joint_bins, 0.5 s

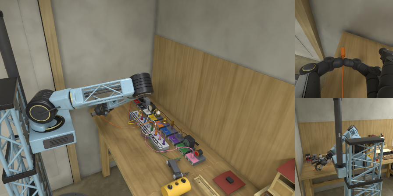R joints 20 76 52 132 -4 -13 -14, 417 421 74, -7 77 -63, 96 22 17, 0, tips 0 -13 158, 30 103 172, 0 6 160, -30 104 172. Torso joints 664. Base. Camera 112 -981 973, 42 77 -47, 89 -46 5

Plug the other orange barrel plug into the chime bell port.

116 79 128 137 132 131 123 0 128 130 127 128 123 130 128 125 126 128 124 130 128 128 128 128
